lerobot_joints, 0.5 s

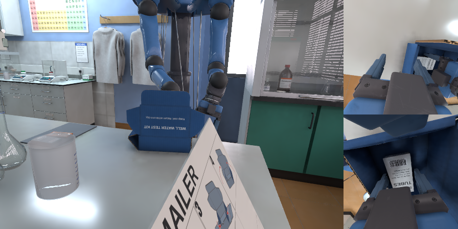R joints -15 27 52 0 -80 -70, 568 -82 821, 0 0 -100, 100 -9 0, 72. L joints -12 20 72 14 -75 7, 600 55 880, 23 -29 -93, -9 -96 28, 80. Torso joints 779. Base. Camera 1396 -112 1167, -96 4 -26, 4 100 3
{"right_j1.pos": -15.2, "right_j2.pos": 27.3, "right_j3.pos": 52.3, "right_j4.pos": 0.1, "right_j5.pos": -79.7, "right_j6.pos": -69.6, "right_grip.pos": 77, "left_j1.pos": -11.6, "left_j2.pos": 20.0, "left_j3.pos": 71.7, "left_j4.pos": 14.2, "left_j5.pos": -75.1, "left_j6.pos": 6.7, "left_grip.pos": 85, "t1.pos": 779.2, "forward.pos": 0.0, "left.pos": 0.0, "turn_left.pos": 0.0}

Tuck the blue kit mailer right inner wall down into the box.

{"right_j1.pos": -13.1, "right_j2.pos": 23.2, "right_j3.pos": 74.1, "right_j4.pos": 1.6, "right_j5.pos": -96.6, "right_j6.pos": -67.5, "right_grip.pos": 49, "left_j1.pos": -11.7, "left_j2.pos": 19.9, "left_j3.pos": 71.9, "left_j4.pos": 14.1, "left_j5.pos": -75.2, "left_j6.pos": 6.8, "left_grip.pos": 85, "t1.pos": 779.2, "forward.pos": 0.1, "left.pos": -0.1, "turn_left.pos": 0.0}
